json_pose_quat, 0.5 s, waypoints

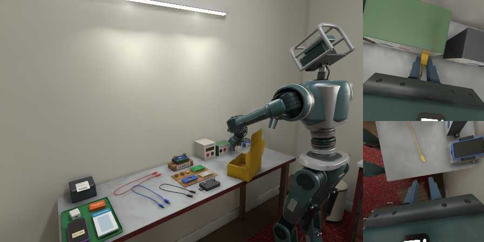R 472 -261 181, -3 41 -91, 100 8 0, 27. L 566 90 46, 48 1 -88, 2 -100 1, 16. Base. Camera -511 1169 629, 84 -49 -23, -52 -86 -4
{"right": {"position": [0.472, -0.261, 0.181], "rotation": [0.156, -0.664, -0.717, -0.143], "gripper": 0.027}, "left": {"position": [0.566, 0.090, 0.046], "rotation": [0.000, -0.969, -0.013, -0.247], "gripper": 0.016}, "base": [0.000, 0.000, 0.000]}

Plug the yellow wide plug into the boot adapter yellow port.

{"right": {"position": [0.473, -0.261, 0.181], "rotation": [0.156, -0.665, -0.717, -0.142]}, "left": {"position": [0.577, 0.090, 0.046], "rotation": [0.004, -0.966, -0.011, -0.257], "gripper": 0.000}}
